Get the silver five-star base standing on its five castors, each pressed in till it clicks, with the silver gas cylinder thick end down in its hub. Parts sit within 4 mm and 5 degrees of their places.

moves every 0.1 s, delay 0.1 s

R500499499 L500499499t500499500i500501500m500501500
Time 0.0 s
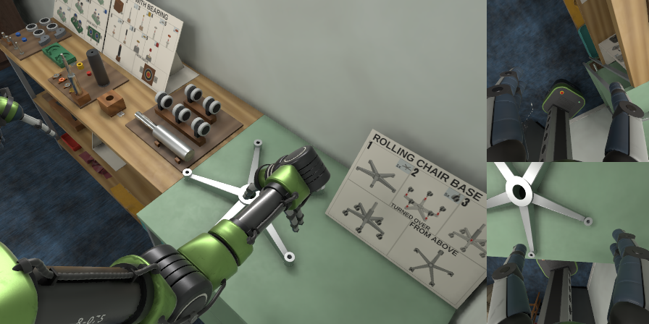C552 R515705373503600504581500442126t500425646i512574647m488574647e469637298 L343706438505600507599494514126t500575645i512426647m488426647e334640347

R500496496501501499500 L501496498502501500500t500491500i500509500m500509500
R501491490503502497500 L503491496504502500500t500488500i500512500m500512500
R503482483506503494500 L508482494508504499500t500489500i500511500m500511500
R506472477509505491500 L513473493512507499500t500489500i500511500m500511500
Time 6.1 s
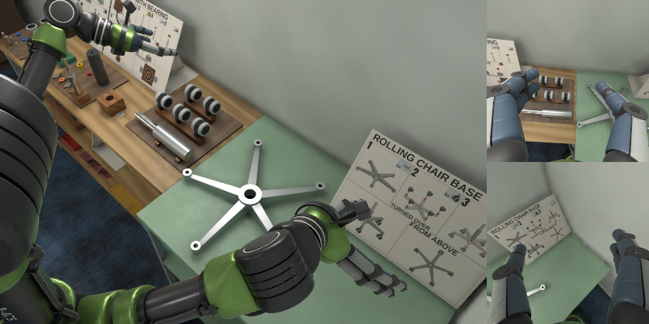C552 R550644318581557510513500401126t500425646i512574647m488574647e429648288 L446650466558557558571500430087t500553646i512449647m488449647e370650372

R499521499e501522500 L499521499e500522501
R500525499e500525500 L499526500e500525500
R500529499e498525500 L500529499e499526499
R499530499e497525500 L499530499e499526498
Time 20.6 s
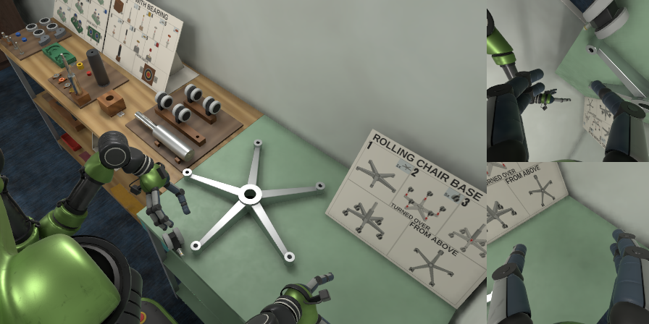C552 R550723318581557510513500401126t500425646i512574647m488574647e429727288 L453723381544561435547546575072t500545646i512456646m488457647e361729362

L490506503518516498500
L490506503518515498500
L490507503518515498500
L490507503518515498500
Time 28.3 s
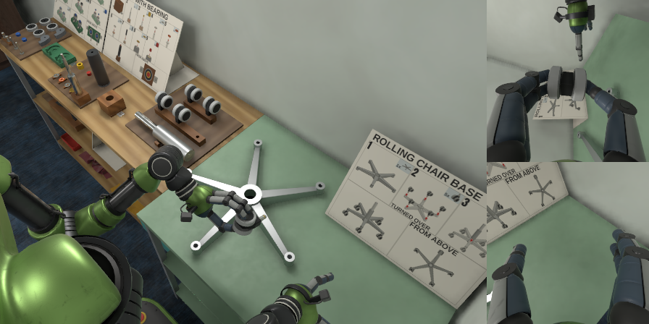C552 R550723318581557510513500401126t500425646i512574647m488574647e429727288 L498707366589505454481595474043t500529645i512469646m488469647e380728371

L516504496482488507500
L516505496481488508500
L517505496481487508500
L517506496481488508500
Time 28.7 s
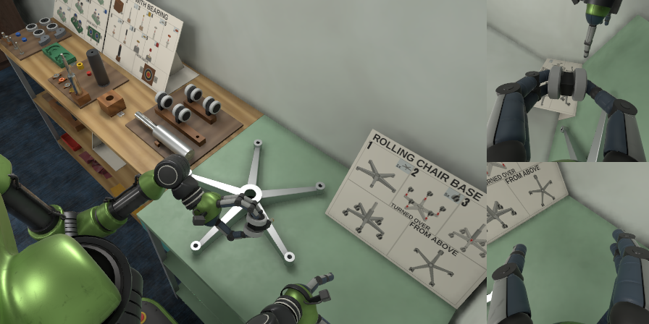C552 R550723318581557510513500401126t500425646i512574647m488574647e429727288 L505709365594505467478584450043t500529645i512469646m488470646e381728370

L516506497481488507500
L516507497481488507500
L515507497481488508500
L516507497481488508500
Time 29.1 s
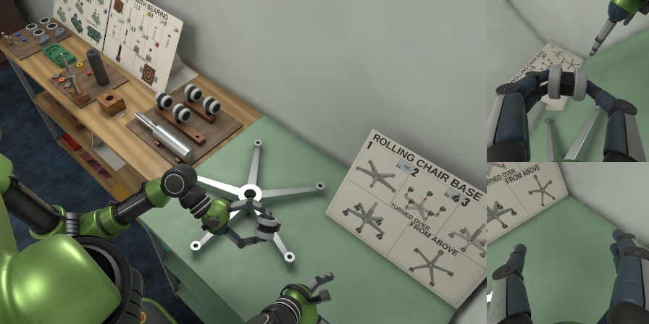C552 R550723318581557510513500401126t500425646i512574647m488574647e429727288 L511712364598508480480567429043t500529645i512470646m488470646e382728370

L516508497482488508500
L516508497482488508500
L515508497481488508500
L515508498481488507500
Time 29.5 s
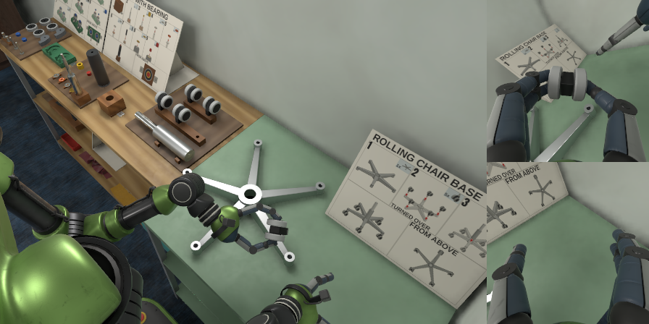C552 R550723318581557510513500401126t500425646i512574647m488574647e429727288 L517715363598516493486547413043t500529645i512469646m488470646e385728370

L515509498481489507500
L515510498481489507500
L514512498481489508500
L514514498481488508500
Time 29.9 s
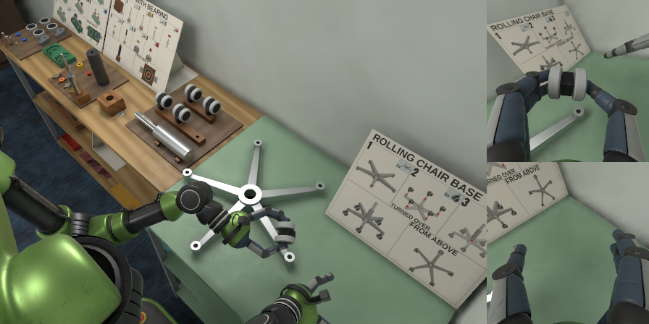C552 R550723318581557510513500401126t500425646i512574647m488574647e429727288 L523719363597525502495524403043t500529645i512469646m488470646e388727369

L514516499481488508500
L513519498482489507500
L509523499486492505500
L505524500
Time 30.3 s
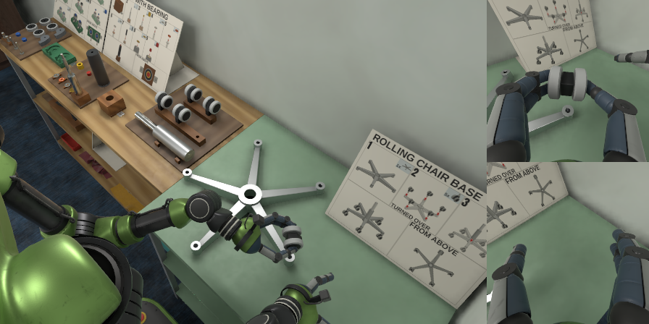C552 R550723318581557510513500401126t500425646i512574647m488574647e429727288 L528726362593535508507503400043t500529645i512469646m488470646e391726369

L501518500497498501500
hold
hold
hold
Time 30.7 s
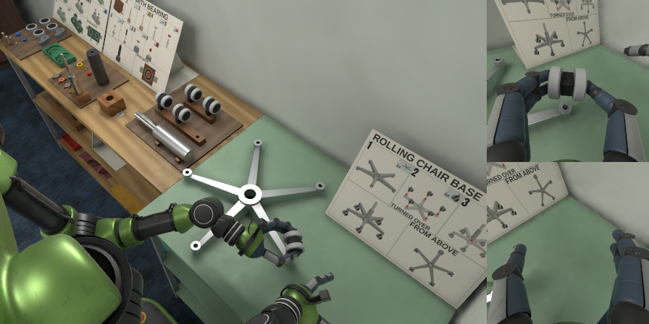C552 R550723318581557510513500401126t500425646i512574647m488574647e429727288 L529731363593536509509500400043t500529645i512469646m488470646e391726368

hold
hold
hold
L499498500
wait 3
L494501499
L489503498500500499500
L484505497501500499500
L484506497
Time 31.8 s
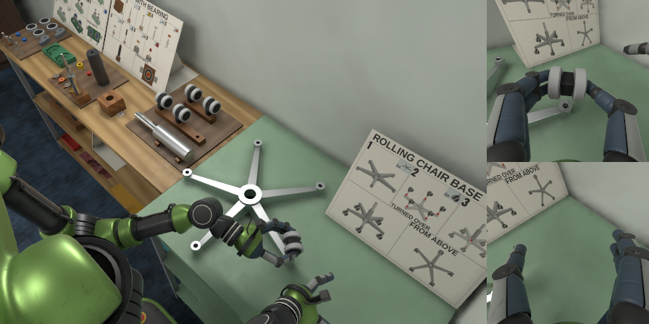C552 R550723318581557510513500401126t500425646i512574647m488574647e429727288 L527732362593536509509500400043t500529645i512469646m488470646e388727368

L489507498
L494509499
L498510500
L499512500
